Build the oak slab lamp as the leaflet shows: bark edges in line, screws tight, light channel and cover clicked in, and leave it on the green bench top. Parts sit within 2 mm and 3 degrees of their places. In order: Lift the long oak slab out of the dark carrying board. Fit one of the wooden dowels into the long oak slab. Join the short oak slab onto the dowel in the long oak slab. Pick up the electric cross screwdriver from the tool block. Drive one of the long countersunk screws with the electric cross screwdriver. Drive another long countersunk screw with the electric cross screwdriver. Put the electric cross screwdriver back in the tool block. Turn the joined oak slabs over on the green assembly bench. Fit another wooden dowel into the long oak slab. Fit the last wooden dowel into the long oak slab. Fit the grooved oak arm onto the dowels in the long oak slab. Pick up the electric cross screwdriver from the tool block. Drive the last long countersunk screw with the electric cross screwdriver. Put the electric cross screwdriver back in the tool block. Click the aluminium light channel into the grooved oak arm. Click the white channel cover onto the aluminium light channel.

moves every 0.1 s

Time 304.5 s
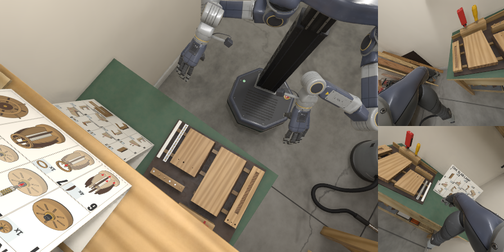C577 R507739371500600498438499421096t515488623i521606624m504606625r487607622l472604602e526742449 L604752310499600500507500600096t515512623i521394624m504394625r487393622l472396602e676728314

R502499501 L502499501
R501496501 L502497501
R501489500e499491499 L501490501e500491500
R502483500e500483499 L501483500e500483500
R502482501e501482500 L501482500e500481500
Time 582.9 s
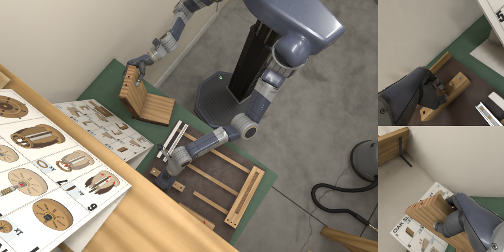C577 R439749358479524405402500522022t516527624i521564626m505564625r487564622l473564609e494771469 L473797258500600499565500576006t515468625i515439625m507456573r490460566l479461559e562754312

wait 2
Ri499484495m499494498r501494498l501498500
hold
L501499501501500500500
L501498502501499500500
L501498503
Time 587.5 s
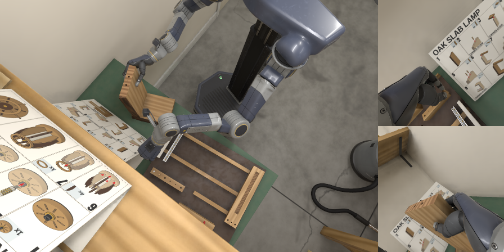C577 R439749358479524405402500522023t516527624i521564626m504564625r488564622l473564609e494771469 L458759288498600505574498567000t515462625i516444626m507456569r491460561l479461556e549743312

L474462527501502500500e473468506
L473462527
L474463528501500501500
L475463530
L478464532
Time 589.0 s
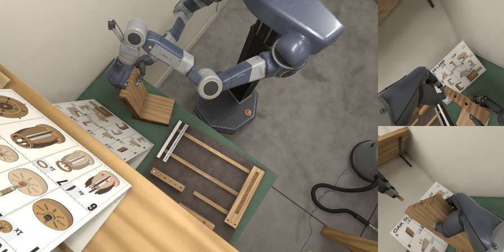C577 R439749358479524405402500522023t516527624i521564626m504564625r488564622l473564609e494771469 L438716347499600500572500570000t516462625i516443627m507456568r490459560l478460555e519707341

L503513507
L503513502
L502510500
L502506499
L502504500
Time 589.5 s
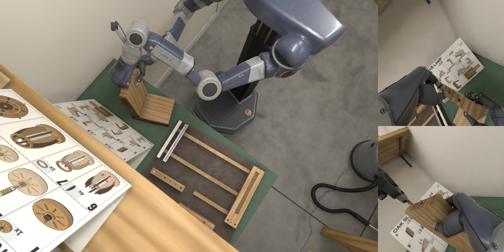C577 R439749358479524405402500522023t516527624i521564626m504564625r488564622l473564609e494771469 L438722348500600500572500570000t516462625i516443627m507456568r490459560l478460555e519712341

L502501500
Lt500494498
hold
hold
hold
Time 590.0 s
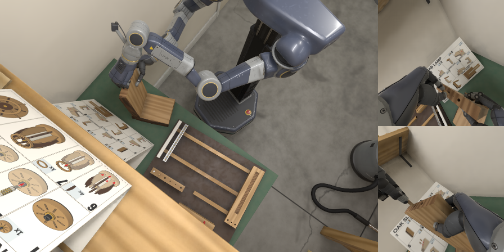C577 R439749358479524405402500522023t516527624i521564626m504564625r488564622l473564609e494771469 L438723349500600500572500570000t515462625i516443627m507456568r490459560l478460555e519712341

hold
L503499499
hold
hold
hold
L502500500499500502500
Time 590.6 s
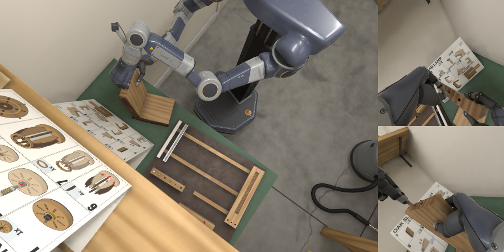C577 R439749358479524405402500522023t516527624i521564626m504564625r488564622l473564609e494771469 L438723348500600500572500570000t515462625i516443627m507456568r490459560l478460555e519712340

L502500500498500503500
L502501500497500503500
L502501500496500503500
L501501500497500503500
L501500500498500503500
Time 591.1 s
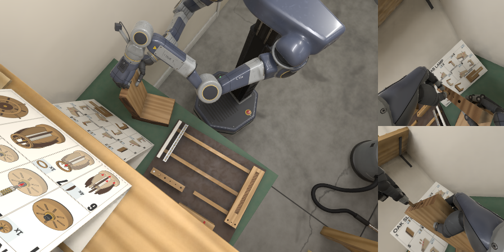C577 R439749358479524405402500522023t516527624i521564626m504564625r488564622l473564609e494771469 L438723348494600495571508570000t515462625i516443627m507456568r490459560l478460555e520715339

L502500500499500502500
hold
hold
L502500500499500501500
L502502501
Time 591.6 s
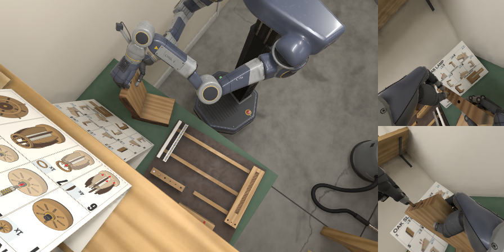C577 R439749358479524405402500522023t516527624i521564626m504564625r488564622l473564609e494771469 L438724348492599493571510570000t515462625i516443627m507456568r490459560l478460555e520716339

L502503501499500501500
L502502500
hold
L502500500
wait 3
Rl501499500
L502500500
hold
hold
Lt500497500i500504499
Lt500501500i500501500
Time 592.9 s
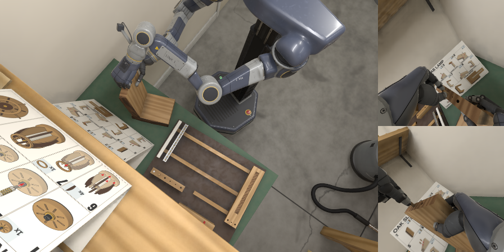C577 R439749358479524405402500522023t516527624i521564626m504564625r488564622l473564609e494771469 L438725348492599493571511569000t515462625i516443627m507456568r490459560l478460555e520718338

Lt500502500i500499500
Lt500503500i500497500
L502500500t500504500i500496500
Lt500506500i499493499m500500502r500500501l500500501
Lt500504499i499496499r500501503l500500502
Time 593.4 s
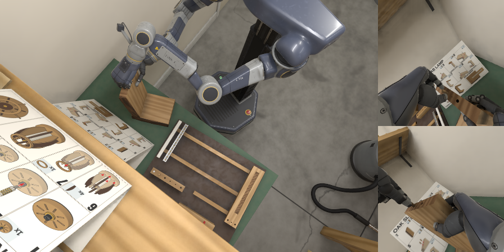C577 R439749358479524405402500522023t516527624i522564626m504564625r488564622l473564609e494771469 L438725348492599493571511569006t515468625i515438626m507456569r490459561l478460555e520718338

Lm500500502r500501504
Li500501500m500500502l500500502
Li500501500m500500502r500500502l500500502
L502497500m499500502r500500502
L502494500m499500502
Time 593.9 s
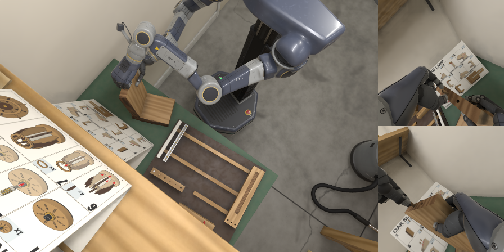C577 R439749358479524405402500522023t516527624i522564626m504564625r488564622l473564609e494771469 L438725348492599493571511570007t515469624i515438626m506456572r490460565l478460558e520718338

L502491500499499502500l501501501
L503488500498499504500m500500502
L504488500496500508500
L504492500494499512500
L505496500494499513500
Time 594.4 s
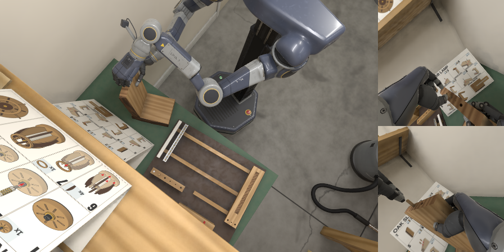C577 R439749358479524405402500522023t516527624i522564626m504564625r488564622l473564609e494771469 L438720348478596485567526569007t515469624i515438626m506456574r490460566l479461559e521719337

L504497500496500510500
L503498500498500506500
L502499500499500503500
Rt503529489r500494497l500499500
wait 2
Lt504498501i500497500m500500501
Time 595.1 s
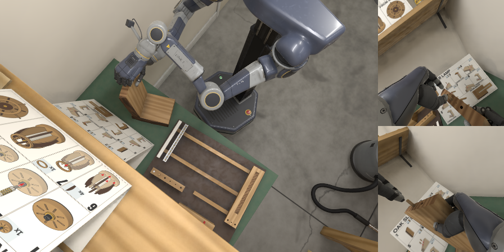C577 R439749358479524405402500522022t516527624i522564626m504565625r487564621l473565609e494771469 L438719348470594482565533568007t515469624i515438626m506456574r490460566l479461559e523723334

Rr501495498 Lt527486497i499475500m499498517r500500505l500500501
Lt546468485i501448493m498473544r499491535l500501514
Lt546453468i505432478m497422544r494449554l492479540
Lt521446457i508447474m499401515r493404531l481436538
Lt497455462i510470478m500417483r494405497l479422514
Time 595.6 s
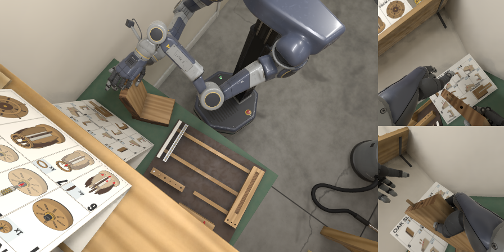C577 R439749358479524405402500522022t516527624i522564626m504565625r488564621l473565609e494771469 L438719348470594483565533568030t569423596i519370609m503387626r485413622l472441600e523723334

Lt489474478i507488489r497442477l486440489
Lt494491493i503499500m501489490l496477487
Lt498507506i495523519m500521514r500505504l500496496
Lt494522513i491555530m499568520r502549522l503517510
Lt482536512i492581522m501599489r506591502l512558509
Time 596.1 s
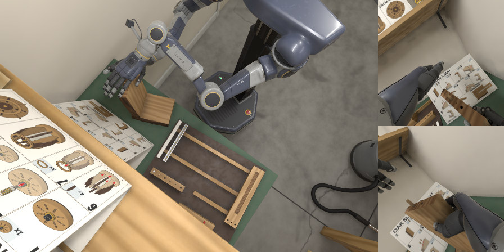C577 R439749358479524405402500522022t516527624i522564626m504565625r488564621l473565609e494771469 L438719348470594483565533568013t557406583i520381618m504375621r483370611l459386593e523723334

Lt470544501i497570507m502580459r507590463l518575479
L502499500t472537494m504541452r505554450l514557460
Lt480523493l510522462
Lt491509496i500505499
Lt497503499m500500497r500500494l501500495
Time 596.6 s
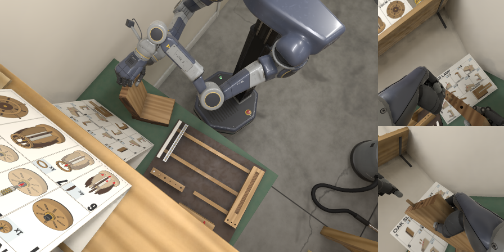C577 R439749358479524405402500522022t516527624i522564626m504565625r488564621l473565609e494771469 L438719348470594483565533568000t523453582i517451625m506457575r490461571l478462562e523723334

L502501500t498503499i500502499m500500499r500499495
L502503501t498502499
L503506501l500500499
L503508501i500499501
L502509500
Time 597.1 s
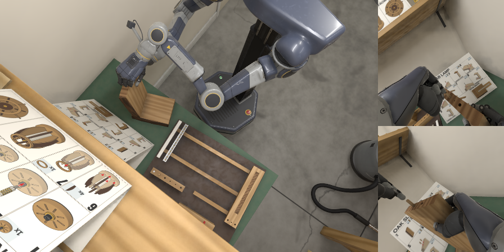C577 R439749358479524405402500522022t516527624i522564626m504565625r488564621l473565609e494771469 L439722349470594483565533568000t521455580i517452624m506456574r490460566l478462560e524724334

L502509500e502504497
L502508500i500501500
L501510499
L501513499
L501515500
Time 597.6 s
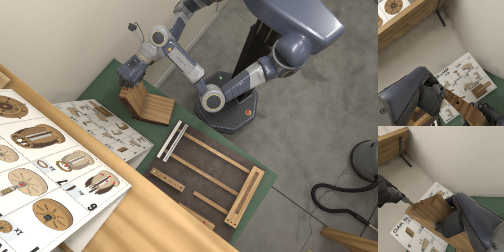C577 R439749358479524405402500522022t516527624i522564626m504565626r488565621l473565609e494771469 L439725349469593482565534568000t521456580i517452624m506457574r490460566l478462560e524726333

Rt503528490r500496499l500498499 L501517500
L501519500
L501520500
L501520499
L501520499
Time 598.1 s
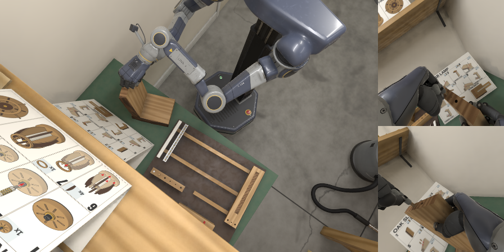C577 R439749359479524405402500522022t516527624i522564626m504565626r487565621l473565609e494771469 L439726349467593482564536568000t521456580i517452625m506457574r490460566l478462560e525728333

hold
L500519499
hold
Li500502499
L501511499501500497500
L502498500500500499500
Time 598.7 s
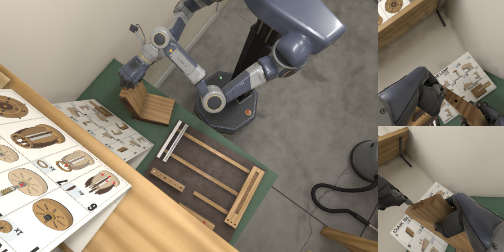C577 R439749358479524405402500522022t516527624i522564626m504565626r487565621l473565609e494771469 L439726349468593482564535568000t521456580i517453624m506457574r490460566l478462560e525728333

L502486500499500501500
L502476501
L503475501i500500501e495482501
L502482501
L502490500i500498501
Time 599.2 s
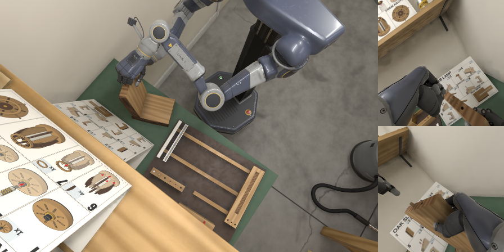C577 R439749358479524405402500522022t516527624i522564626m504565626r487565621l473564609e494771469 L439717349467593482564536568000t521456580i518455623m506457574r490460566l478462560e523722333

hold
Li500499500
Li500499500
hold
Lt500500502i499496502
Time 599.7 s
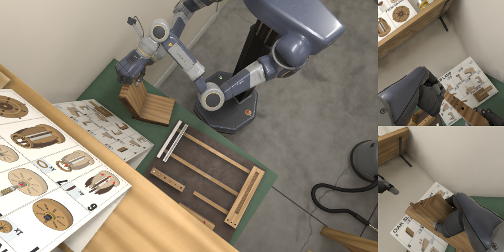C577 R439749358479524405402500522022t516527624i522564626m504565626r487565621l473564609e494771469 L439716349467593482564536568000t521456580i518452624m506457574r490460566l478462560e523722333

Lt499502518i497483504
Lt497519538i497463504
Lt495542541i498452499l501500500
Lt495552525i500459496
Ll501499500
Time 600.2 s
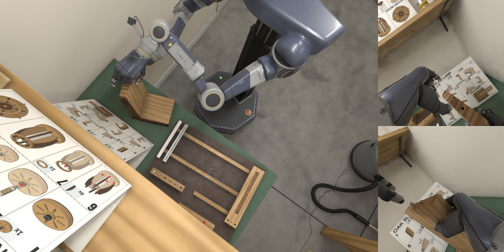C577 R439749358479524405402500522022t516527624i522564626m504565626r487565621l473564609e494771469 L439716349467593482564536568057t515500626i515399625m506457574r490460566l478462560e523722333

Lt499519498
Lt500507498
hold
hold
L502496499t500493501i500503501
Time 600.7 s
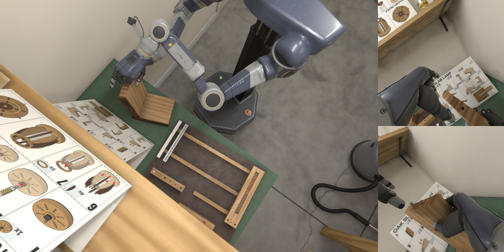C577 R439749358479524405402500522022t516527624i522564626m504565626r487565621l473564609e494771469 L439716349467593482564536568070t515512623i515396624m506457574r490460566l478461560e523722333

L502494497501500500500t500484501i500512501
Ri498483494m500493498l500499500 L502496491502500499500t500485501i500512501
L503501482503501498500t500488500i500511500
L504509472505502496500t500487500i500510500
L506517464507502495500t500486500i500511500
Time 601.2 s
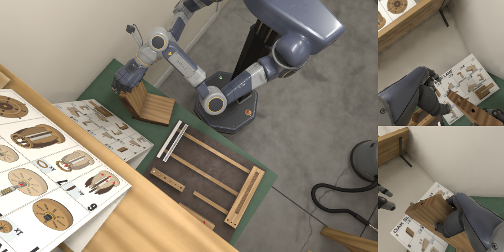C577 R439749358479524405402500522022t515527624i520564626m504565626r487565621l473565609e494771469 L440718340471595488567529569039t515490624i515414626m506457574r490460566l478461560e525722330

L507524458508502495500t500487500i500510500
L507527456508503495500t500490500i500511500
L509529455508503494500t500492500i500512500e520515478
L511531456507502494500t500492500i500513500e520514480
L513531458506501495500t500491500i500507500e520515483
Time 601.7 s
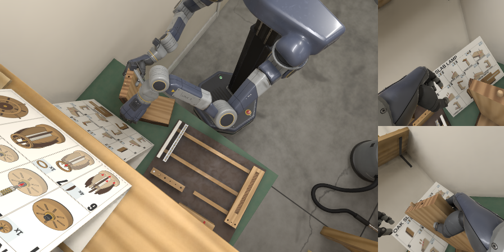C577 R439749358479524405402500522022t515527624i520564626m504565626r487565621l473565609e494771469 L445734316482598503572511569015t515475625i515432626m506457574r490460566l478461560e535731318

L516531460506500495500t500497500i500507500
L519532461505499495500t500496500
L521532463503498496500t501494498i501510497m500500499r500500499l500500499
L522533464500498496500t500498500i500501500m499500500r500501500l501500500
L522533465499497496500i500499500m499500500
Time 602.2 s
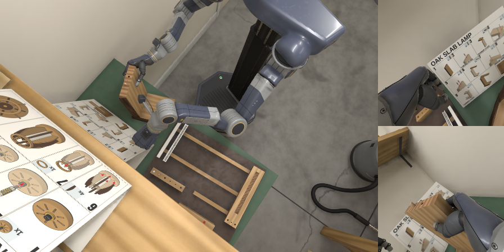C577 R439749358479524405402500522022t515527624i520564626m504565626r487565621l473565609e494771469 L455752296490599508571501571005t515468624i516439625m506457574r490460566l479461559e546741312

L520533464498496496500r500500501
L517533463497497497500
L515534462497497497500m501500500e515508494
L513534462497497497500
L511533462497498497500
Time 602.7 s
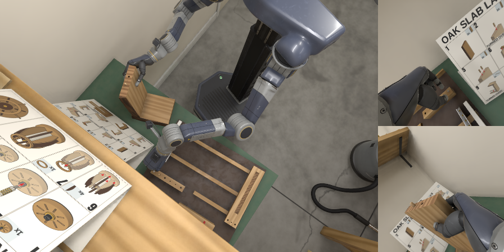C577 R439749358479524405402500522022t515527624i520564626m504565626r487565621l473565609e494771469 L464771275496600504567500575008t515470625i516438625m507456574r490460566l479461560e555747310

L510532464497498497500
L508531470498498497500
L506529478498499498500
L504525487
L503520494499499500500
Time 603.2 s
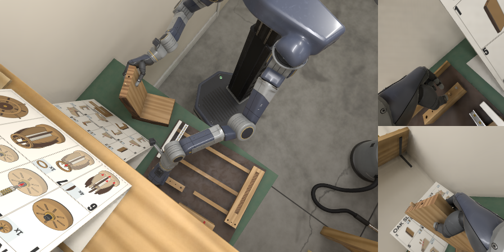C577 R439749358479524405402500522022t515527624i520564626m504565626r487565621l473565609e494771469 L467787262500600501565499576008t515470625i516437625m507456574r490460566l479461560e557748310

Rt502528490m501492497 L501513498
L501508501
L501504501
hold
hold
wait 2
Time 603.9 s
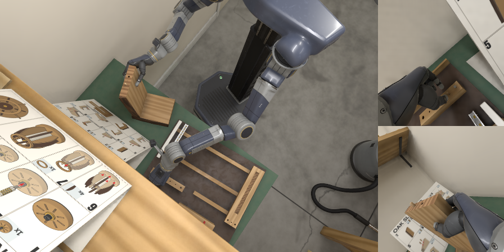C577 R439749358479524405402500522022t515527624i520564626m505564626r487565621l473565609e494771469 L467790262500600501565499576008t515470625i516437625m507456574r490460566l479461560e557749311

hold
L501498501
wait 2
L501499501
hold
L501500501t500498500i500501500
L501502501
L501504501t500499500
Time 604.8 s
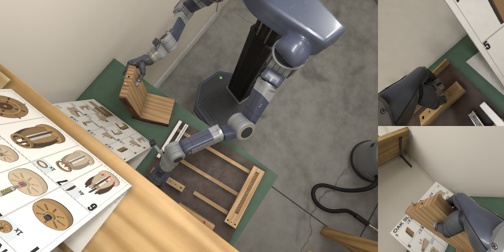C577 R439749358479524405402500522022t515527624i520564626m505565626r487565621l473565609e494771469 L467790262500600501565499576006t515468625i516438625m507456574r490460566l479461560e557750311

L501507500499501500500
L500509500
L500509500
L501508501
L501506501
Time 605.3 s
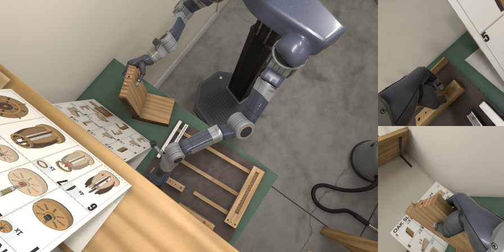C577 R439749358479524405402500522022t515527624i520564626m505564626r487565621l473565609e494771469 L466795262500600500565500576006t515468625i516438625m507456574r490460566l479461560e557751312

L501505500
hold
L502500501
hold
hold
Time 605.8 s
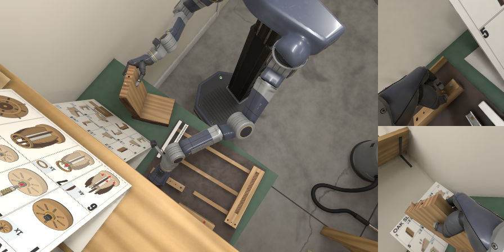C577 R439749358479524405402500522022t515527624i520564626m505564626r487565621l473565609e494771469 L467797262500600500565500576006t515468625i516438625m507456574r490460566l479461560e557751312

L501499500
L501499500500499500500
L501499500
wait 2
Lt500495500i500504500
Li500505500
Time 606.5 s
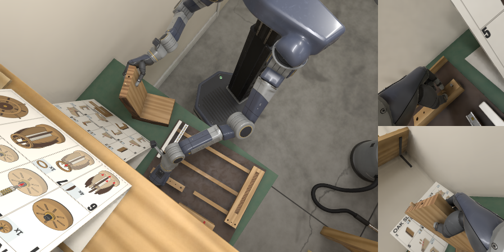C577 R439749358479524405402500522022t515527624i520564626m505564626r487565621l473565609e494771469 L467797262500600500565500576003t515466625i516440626m507456574r490460566l479461560e557751312

Lt500494500
Lt500495500i501505500
Li501505500
Lt500496498i501504498m500500499r500500499l500500499
Lt500495498m500500497r500500497l500500498
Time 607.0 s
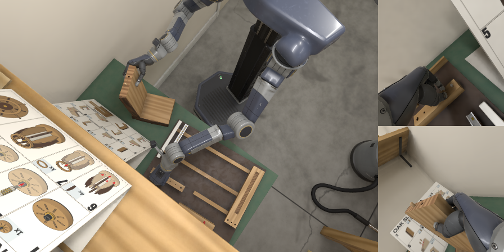C577 R439749358479524405402500522022t515527624i520564626m505564626r487565621l473565609e494771469 L467796262500600500565500576000t515463625i516444626m507456574r490460566l479461559e557751312

Ll500500497
Lm500500497r500500497
Lt501496499m500500497r500500497l500500498
hold
hold
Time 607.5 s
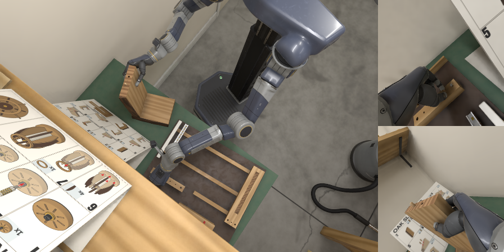C577 R439749358479524405402500522022t515527624i520564626m505565626r487565621l473565609e494771469 L467797262500600500565500576000t515463624i516443625m507456569r490460562l479461556e557751312

L501498500m500500499r500499499l500499499
L501496501
L501493501
L502491501
L501488502
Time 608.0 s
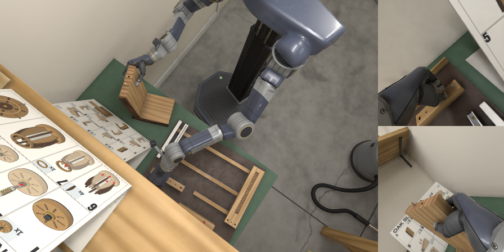C577 R439749358479524405402500522022t515527624i520564626m505564626r487565621l473565609e494771469 L467794262500600500565500576000t515463624i516443625m507456569r490459561l478460555e557751312

L500485506e500495496
L498480513500501501500
L497474520501502502500
L495469529501503502500
Ri501484494m500491496l499499500 L493465535501503503500
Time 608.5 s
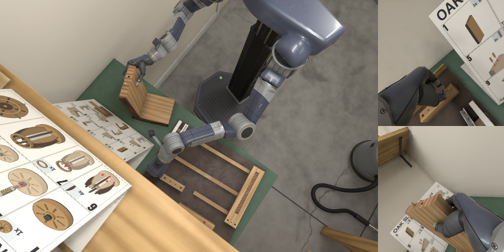C577 R439749358479524405402500522022t515527624i520564626m505564626r487565621l473565609e494771469 L464781272497600501567502574000t515463624i516443625m507456569r490459561l478460555e557750311

L490462538501503503500
L489461538502504502500
L486460537502506501500
L485461535502507501500e481480500
L483460534503507501500e478475500
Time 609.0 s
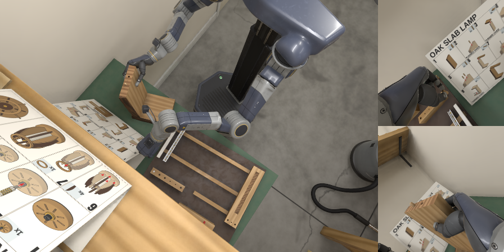C577 R439749358479524405402500522022t516527624i522564626m504564625r487565621l472565609e494771469 L456760292494600504574502567000t515463624i516443625m507456569r490459561l478460555e551745312

Ri499484495m500492497l501498500 L481459532504508500500
L478459531504509499500
L477460530503509499500
L477460530503509498500
L477460531503509498500
